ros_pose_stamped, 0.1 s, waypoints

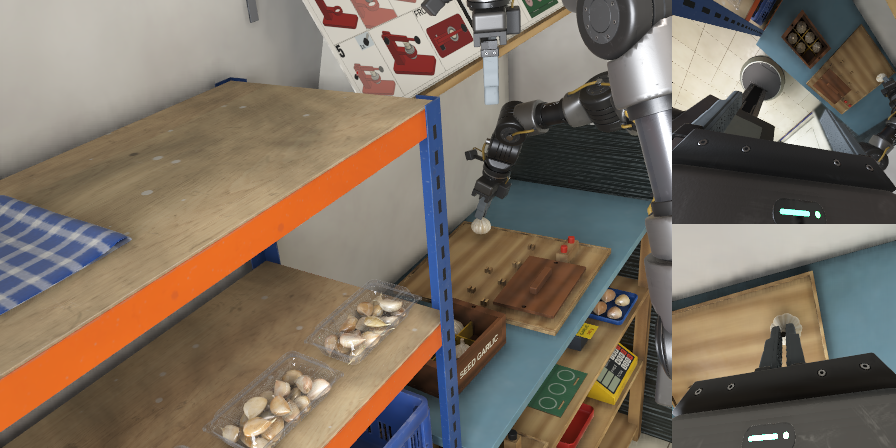R 658 -595 934, 34 -5 -94, -13 -99 0, 7. L 427 -43 1463, 0 0 -100, 34 -94 0, 110. Base. Camera 53 1015 1811, 49 -75 -45, -86 -49 -12
right_pose: {position: {x: 0.6579, y: -0.5948, z: 0.9344}, orientation: {x: 0.983, y: -0.062, z: 0.173, w: 0.012}}
right_gripper: {position: 0.0074}
left_pose: {position: {x: 0.4265, y: -0.0435, z: 1.4630}, orientation: {x: -0.985, y: -0.173, z: 0.000, w: 0.000}}
left_gripper: {position: 0.1100}
base: {forward: 0.0000, left: 0.0000, turn_left: 0.000}

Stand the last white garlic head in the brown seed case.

right_pose: {position: {x: 0.6539, y: -0.5836, z: 0.9791}, orientation: {x: 0.983, y: -0.058, z: 0.171, w: 0.012}}
right_gripper: {position: 0.0002}
left_pose: {position: {x: 0.4260, y: -0.0425, z: 1.4627}, orientation: {x: -0.985, y: -0.173, z: -0.001, w: 0.000}}
